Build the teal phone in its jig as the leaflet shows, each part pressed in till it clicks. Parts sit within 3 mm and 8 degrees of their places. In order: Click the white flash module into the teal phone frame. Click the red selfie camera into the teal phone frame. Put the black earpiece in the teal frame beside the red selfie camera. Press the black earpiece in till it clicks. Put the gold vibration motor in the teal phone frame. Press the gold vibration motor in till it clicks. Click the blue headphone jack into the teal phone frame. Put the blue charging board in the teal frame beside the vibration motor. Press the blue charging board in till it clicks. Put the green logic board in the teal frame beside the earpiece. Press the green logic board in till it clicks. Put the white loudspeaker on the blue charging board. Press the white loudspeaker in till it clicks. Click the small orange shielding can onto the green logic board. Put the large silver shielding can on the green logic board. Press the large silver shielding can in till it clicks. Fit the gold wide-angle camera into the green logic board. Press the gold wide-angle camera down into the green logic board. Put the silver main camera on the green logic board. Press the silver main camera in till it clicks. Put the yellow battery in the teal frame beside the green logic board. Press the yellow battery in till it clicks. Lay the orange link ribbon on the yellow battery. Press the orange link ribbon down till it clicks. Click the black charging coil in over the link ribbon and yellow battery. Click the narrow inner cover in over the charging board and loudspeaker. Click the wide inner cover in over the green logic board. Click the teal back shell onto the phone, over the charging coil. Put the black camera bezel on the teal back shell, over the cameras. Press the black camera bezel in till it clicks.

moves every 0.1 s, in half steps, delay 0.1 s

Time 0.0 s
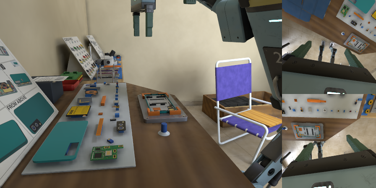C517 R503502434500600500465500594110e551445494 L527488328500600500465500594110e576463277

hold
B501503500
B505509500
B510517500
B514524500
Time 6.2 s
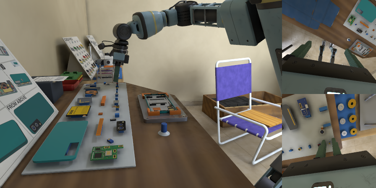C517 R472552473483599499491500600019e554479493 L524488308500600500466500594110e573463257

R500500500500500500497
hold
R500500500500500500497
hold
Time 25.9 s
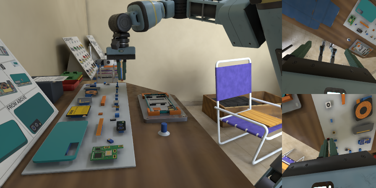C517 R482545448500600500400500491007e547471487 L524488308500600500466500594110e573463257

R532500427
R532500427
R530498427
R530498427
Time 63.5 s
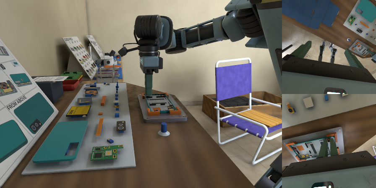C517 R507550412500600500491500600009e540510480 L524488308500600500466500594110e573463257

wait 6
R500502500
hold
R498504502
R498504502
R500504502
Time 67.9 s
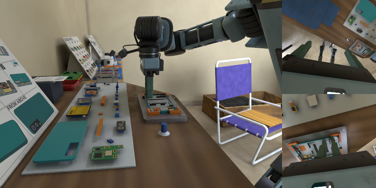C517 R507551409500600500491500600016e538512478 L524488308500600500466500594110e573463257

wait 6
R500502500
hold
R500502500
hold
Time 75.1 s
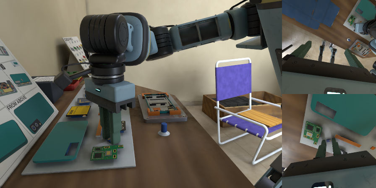C517 R484555345500600500433500574020e514508416 L524488308500600500466500594110e573463257

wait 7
R502498500500498500497
hold
R500500500500500500497
hold
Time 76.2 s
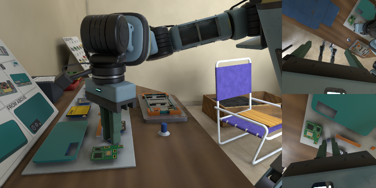C517 R485555345500600500432500573017e514508416 L524488308500600500466500594110e573463257

R500500500500500500497
hold
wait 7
R500494500
R500486500
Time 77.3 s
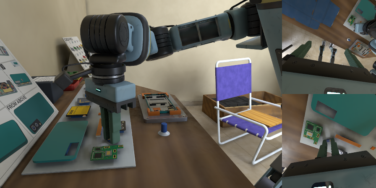C517 R484555345500600500432500573014e514508416 L524488308500600500466500594110e573463257

R500476502
R503468508500502500500
R510466519500506500500e496482524
R519470535500510500500
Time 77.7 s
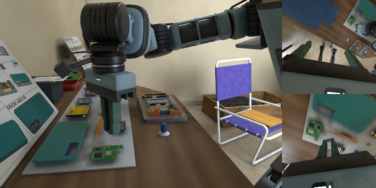C517 R485550346500600500432500574014e513506417 L524488308500600500466500594110e573463257

R527482556500514500500
R536492569500518498500
R538498575500520498500e511504581
R540498575500520500500e511486585
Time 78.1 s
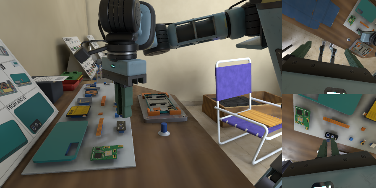C517 R492545359500600500442500581014e513506429 L524488308500600500466500594110e573463257

R540498575500520498500e515482581
R540496575500522498500
R538496575500522498500
R538498575500520498500
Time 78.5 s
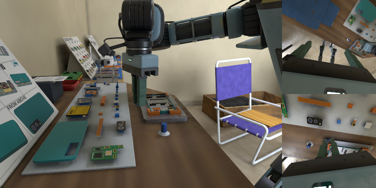C517 R501545376499600499456500590014e517504448 L524487308500600500466500594110e573463257

R538498575502520500500
R541496577502520500500
R540498575500520498500
R538496573500520498500
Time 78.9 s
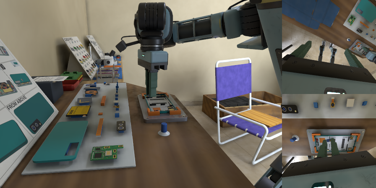C517 R509544393499600500470500595014e525503465 L524488308500600500466500594110e573463257

R540496575500520498500
R538498573500520500500
R533506563502518500500
R526514550502514498500
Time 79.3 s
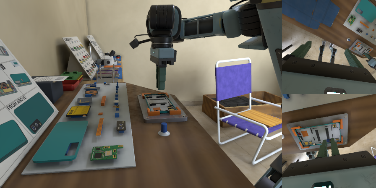C517 R518544409499600500485500599014e538499481 L524487308500600500466500594110e573463257

R517520531500508498500
R507524517500504500500
R503522508
R500516502
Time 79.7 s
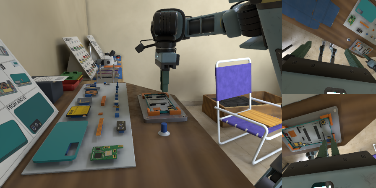C517 R521548415500600500491500600014e546496488 L524488308500600500466500594110e573463257

R500508500
hold
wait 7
R500502500
hold
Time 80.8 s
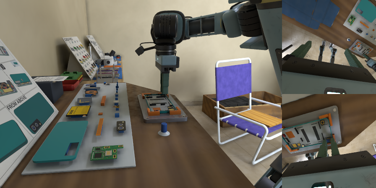C517 R521550415500600500491500600014e546497488 L524488308500600500466500594110e573463257

R500502500
R500502500
R500504500
R500504500
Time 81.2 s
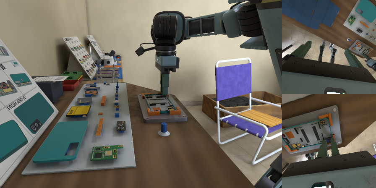C517 R521550415500600500491500600014e546497488 L524488308500600500466500594110e573463257

hold
R498502500
hold
hold
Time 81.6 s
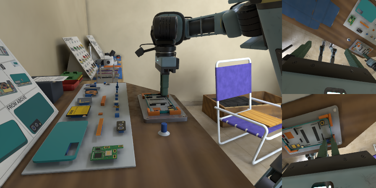C517 R521551415500600500491500600014e546497488 L524488308500600500466500594110e573463257

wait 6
R500500500500500500505
hold
hold
hold
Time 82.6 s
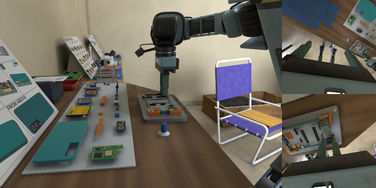C517 R521551415500600500491500600019e546497488 L524488308500600500466500594110e573463257

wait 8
R500498498
R500498496
R498498494
R497500492
R497500490
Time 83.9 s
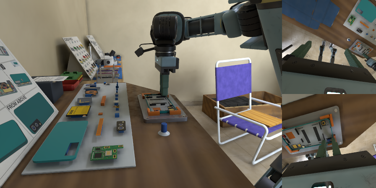C517 R520550414500600500491500600019e545497487 L524488308500600500466500594110e573463257

R497500490
R497500490
R497500492
R498500494
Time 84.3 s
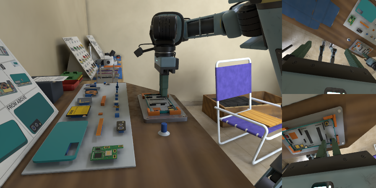C517 R520550412500600500491500600019e543499486 L524488308500600500466500594110e573463257

R500502498
hold
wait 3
R500502500
hold
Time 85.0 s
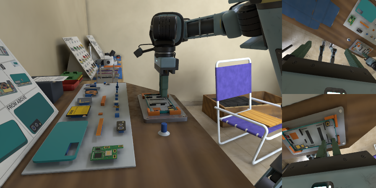C517 R520551411500600500491500600019e542499485 L524488308500600500466500594110e573463257

hold
R500502500
hold
hold
R500502500
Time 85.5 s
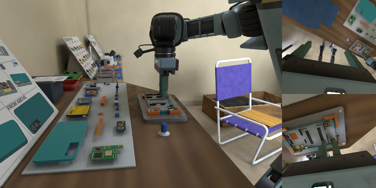C517 R520551411500600500491500600019e543499485 L524488308500600500466500594110e573463257

hold
R500502500
hold
R500504500
hold
R500506500
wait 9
R500500500
R498492500
R496480500
R494470502500500500515
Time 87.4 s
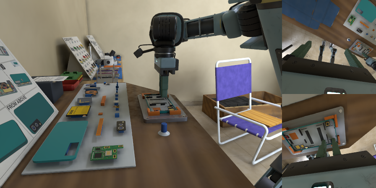C517 R520551411500600500491500600019e542499485 L524488308500600500466500594110e573463257

R483468511
R468472521
R449484532
R435496542
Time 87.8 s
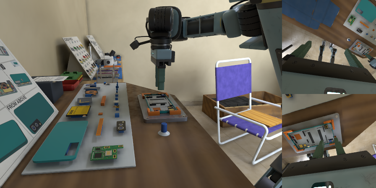C517 R516544414500600500491500600034e543497486 L524487308500600500466500594110e573463257

R430502546
R428502548
R428502548
R430502546
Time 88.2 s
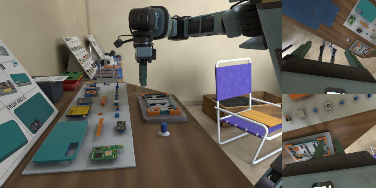C517 R501544424500600500491500600034e544496487 L524487308500600500466500594110e573463257

R432502546
R430502546
R429502544500500502500e485500487
R429502544e481500484
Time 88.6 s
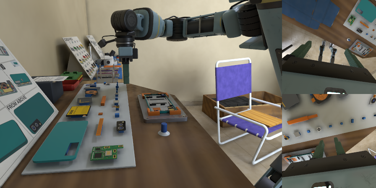C517 R485544434501600500491500600034e542497485 L524487308500600500466500594110e573463257

R428500546e478504480
R428502546e472502474
R428500546
R428500546
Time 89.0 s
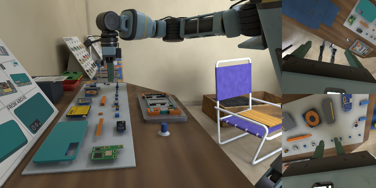C517 R469545444500600499491501600034e537497480 L524488308500600500466500594110e573463257

R427500544
R429502542
R439508537
R452518530
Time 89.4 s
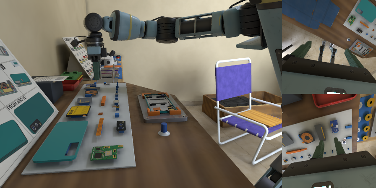C517 R454545454500600499491501600034e528498471 L524487308500600500466500594110e573463257

R469524519
R483526509
R492522505
R498516500
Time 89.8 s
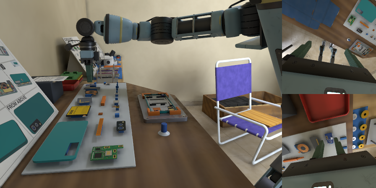C517 R446550459500600499491501600034e523498463 L524488308500600500466500594110e573463257

R498508500
hold
R500500500
hold
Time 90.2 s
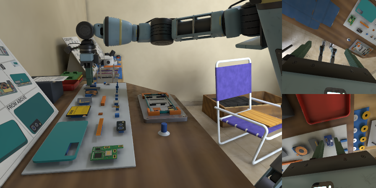C517 R446552459500600500491500600034e523499463 L524488308500600500466500594110e573463257

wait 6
R500502500
hold
R500504500
R500506500
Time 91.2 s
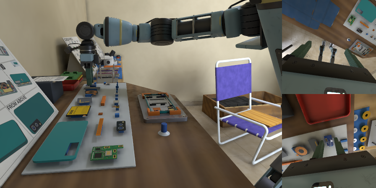C517 R446552459500600500491500600034e523499463 L524488308500600500466500594110e573463257

R502506500
R500504500
R500504500
hold
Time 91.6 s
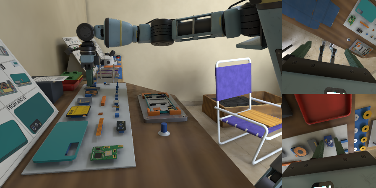C517 R446553459500600500491500600034e523500463 L524487308500600500466500594110e573463257

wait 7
R500500500500500500497
hold
hold
R500500500500500500497
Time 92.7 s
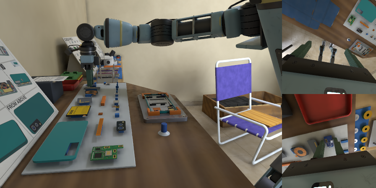C517 R446554459500600500491500600031e523500463 L524488308500600500466500594110e573463257

hold
R500500500500500500497
hold
R500500500500500500497
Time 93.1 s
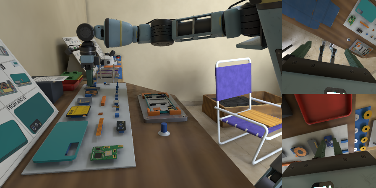C517 R446554459500600500491500600025e523500463 L524488308500600500466500594110e573463257

hold
hold
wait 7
R500494500
R500488500
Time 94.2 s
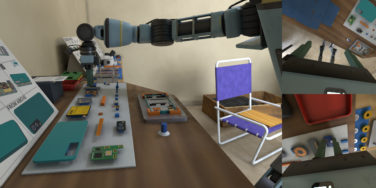C517 R446553459500600500491500600024e523500463 L524488308500600500466500594110e573463257

R502476500
R506468498
R515468489
R528472480
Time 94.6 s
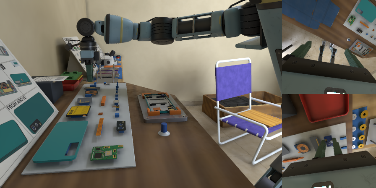C517 R447548459499600500491500600024e524498464 L524488308500600500466500594110e573463257

R544482472
R557492463e536498549
R565498456
R566502454
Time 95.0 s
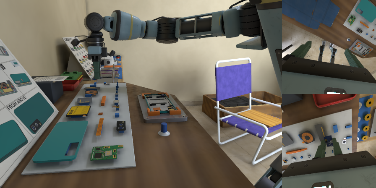C517 R456544453499600500491500600024e530498473 L524488308500600500466500594110e573463257

R566502454
R567500456
R567500456
R564500454
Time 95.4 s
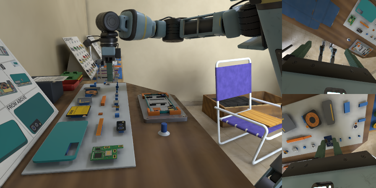C517 R472544442499600500491499600024e538498481 L524488308500600500466500594110e573463257

R564500454
R564498454
R566498454
R566500454
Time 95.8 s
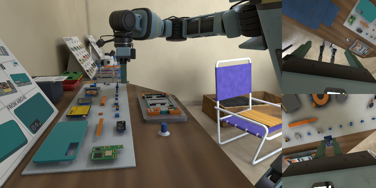C517 R487544432499600500491500600024e542497485 L524488308500600500466500594110e573463257

R564500454
R563498457
R565498456e500494500
R563502457
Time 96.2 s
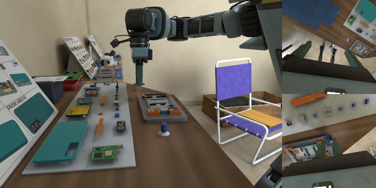C517 R501544422499600500491500600024e544497486 L524488308500600500466500594110e573463257

R555508461
R544514470
R528520480
R515524489
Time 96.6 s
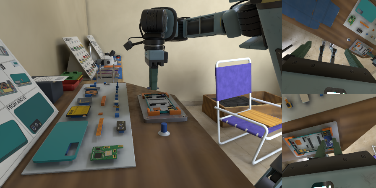C517 R512546415499600500491500600024e543497486 L524488308500600500466500594110e573463257

R506520496
R502514500
hold
R500502500
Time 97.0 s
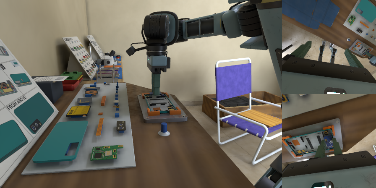C517 R513550414500600500491500600024e542499485 L524488308500600500466500594110e573463257

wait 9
R500502500
R500504500
R500504500
R500504500
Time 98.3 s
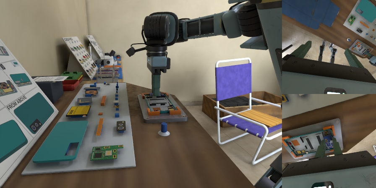C517 R513550414500600500491500600024e543499485 L524488308500600500466500594110e573463257

hold
R500502500
hold
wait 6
R500500500500500500505
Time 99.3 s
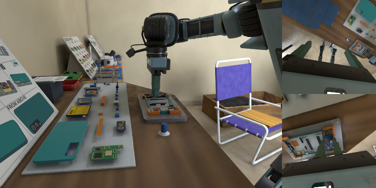C517 R513551414500600500491500600024e543499485 L524488308500600500466500594110e573463257

hold
hold
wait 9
R500498500
R500498498
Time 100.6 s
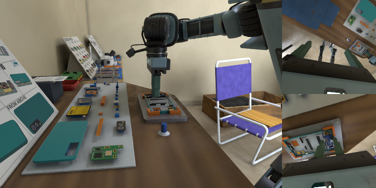C517 R513551414500600500491500600029e543499485 L524488308500600500466500594110e573463257

R500498496
R501498492
R501498490
R501500488
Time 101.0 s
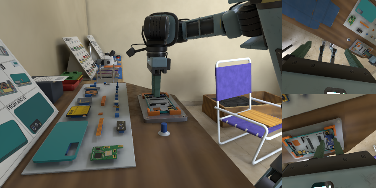C517 R514551412500600500491500600029e542499485 L524488308500600500466500594110e573463257

R501500486
R501500486
R501500488
R501502492
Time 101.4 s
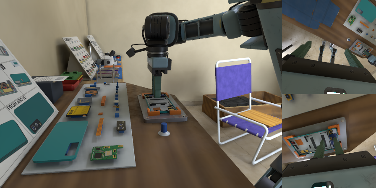C517 R514551410500600500491500600029e540501483 L524488308500600500466500594110e573463257

R500504496
hold
R500502500
hold
